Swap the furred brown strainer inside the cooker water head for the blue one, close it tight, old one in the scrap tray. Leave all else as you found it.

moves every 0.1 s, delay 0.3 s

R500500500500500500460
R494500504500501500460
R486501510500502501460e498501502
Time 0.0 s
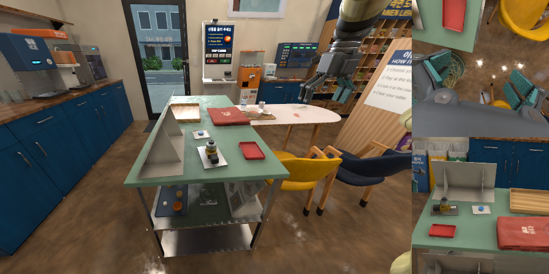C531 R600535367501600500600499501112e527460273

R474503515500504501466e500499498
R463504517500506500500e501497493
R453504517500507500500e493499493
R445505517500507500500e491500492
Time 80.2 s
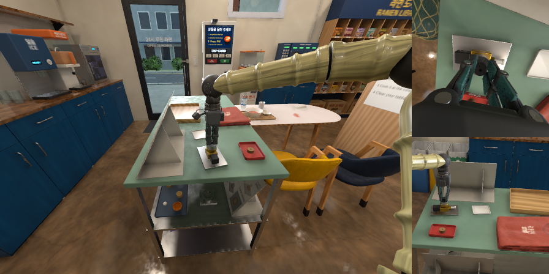C531 R506584384500600499511501599023e603496318

R499500501500558500500
R499500501500559500500e471473481
R499500501500560500500
R499500501500560500500e464474478
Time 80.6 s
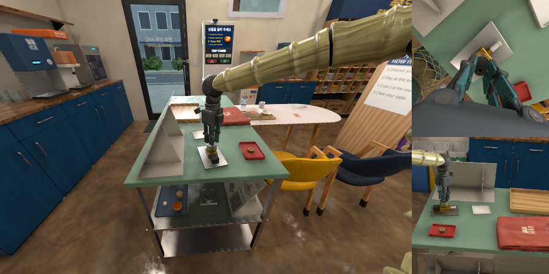C531 R506584384500600499583500556023e593485310

R499500501500560500500
R499500500500559500500e457476478
R499500500500559499500e455478478
R499500500500560499500
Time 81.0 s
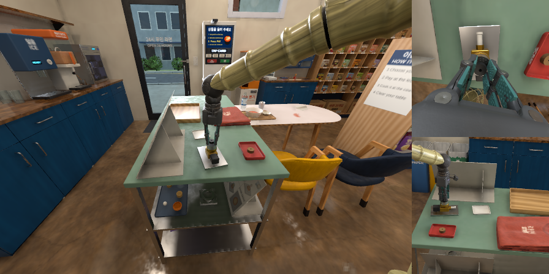C531 R507584384500600499596500471023e578473301

R499500500500560499500e448485477
R498500499500559499500
R498500499500560500500e445491480
R498500499499554500500
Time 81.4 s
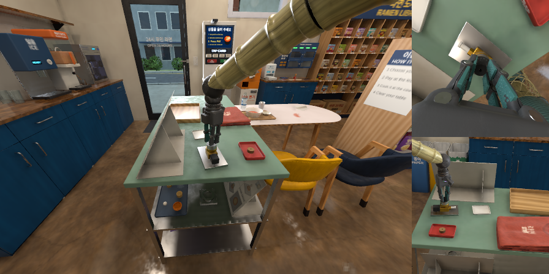C531 R507584384499600500537500407023e558466292

R498500499499532500500
R498500499500511500515
R499500499500500500500
R499500500499492500500
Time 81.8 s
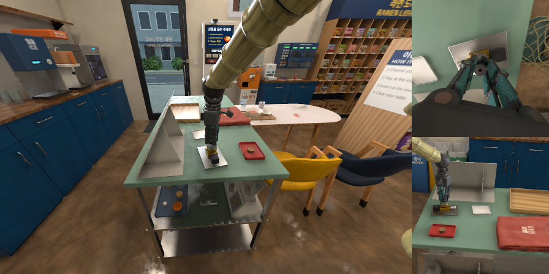C531 R507584384500600500458500409023e539463285

R499500500499471500500e529503511
R501500500500450500500
R502500501501441500500e554508520
R500500501500440500500
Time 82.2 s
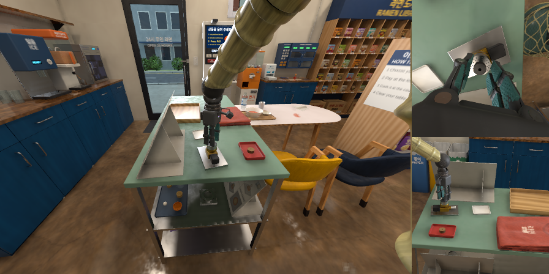C531 R507584383500600500463500407038e544463287

R499500501500441499500e551515523
R500500501500441500500
R500500500500441500500
R500500500500441500500e543523523
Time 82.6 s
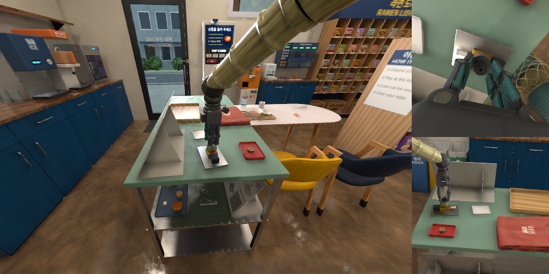C531 R507584384500600500547500412038e566468295

R499500500500441500500
R500500501500441500500e538527523
R499500500500441500500
R499500500500441500500e530529521
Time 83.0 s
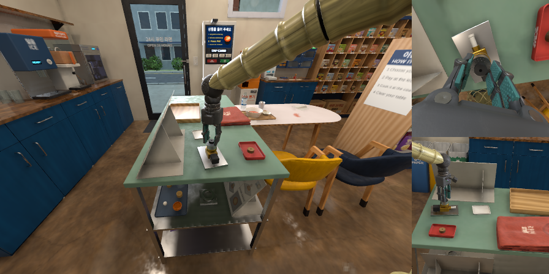C531 R507584384500600500598500481038e585477305

R499500500500442500500
R500501500500443500500e524528518
R499501499500444500500
R499500499500444499500e519527516
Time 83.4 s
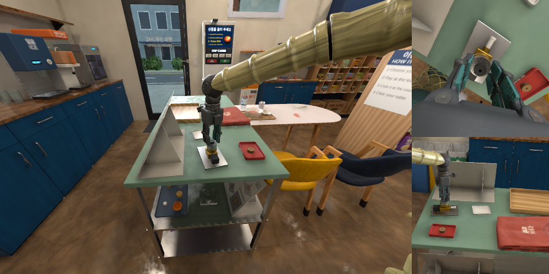C531 R506584384500600500576500565038e598489314

R499500499500443499500
R500501500500443500500e515526514
R500501500500445500500
R500500499500446500500e512523512
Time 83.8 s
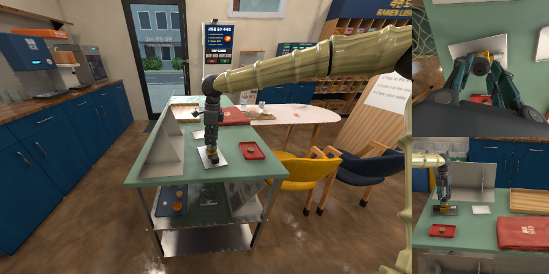C531 R506584384500600500501500600038e606501320

R499499499500446500500
R500500499500446500500e510523511
R500501499500446499500
R500501499500446499500e507521510
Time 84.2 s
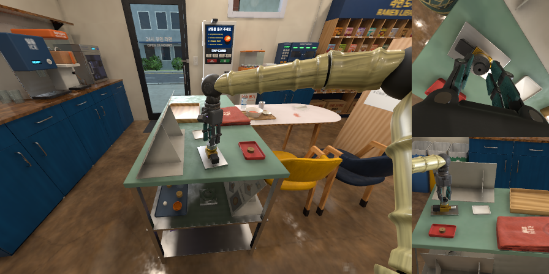C531 R506584383500600500427500568038e611510325

R500500500500453500500
R500500500500473500500
R500500500
R499499499500499500500
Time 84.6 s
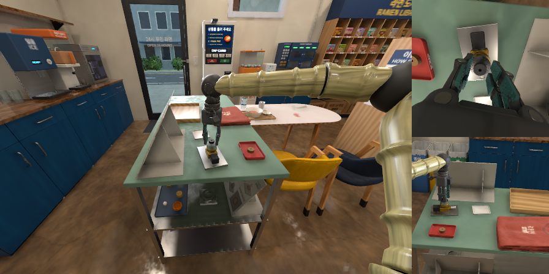C531 R506584383500600500400500495038e614519329

hold
hold
R500500500500501500477
R499499500500505500500
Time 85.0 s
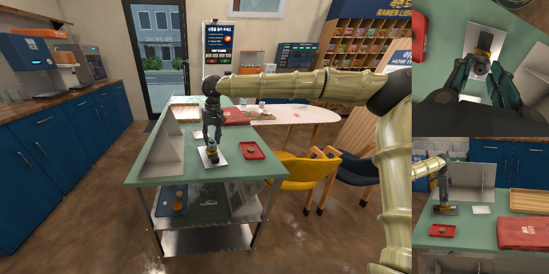C531 R506584383500600500402500480038e615519330

R499499500500523500500e497493498
R499500500500543500500
R499500500500552500500e494482491
R499500500500554500500
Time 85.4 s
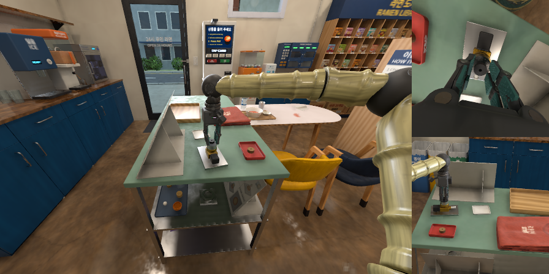C531 R506584383500600500401500487023e614518329

R499499500500555501490e491479490
R498499501500555501500
R498499501500555501500e489478489
R498499501500555500500
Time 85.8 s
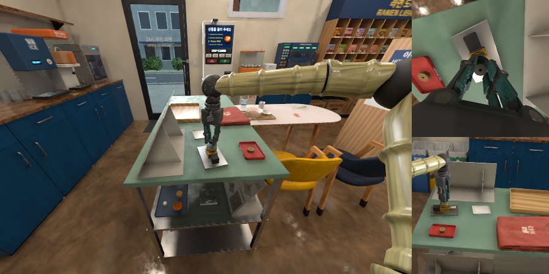C531 R506584383500600500420500560023e611509325

R498499501500556500500e486477487
R499499501500557500500
R499499501500557500500e483475485
R499500502500557500500
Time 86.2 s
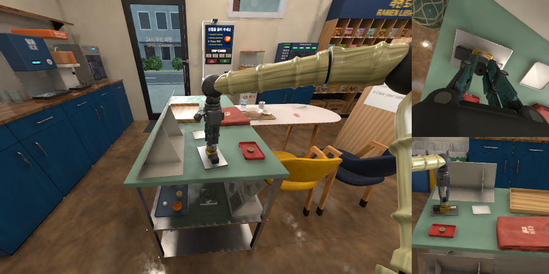C531 R506584383500600500490500600023e605500320

R499500502500557500500e477473484
R499500502500558500500
R499500501500559500500e472472480
R499500501500559500500
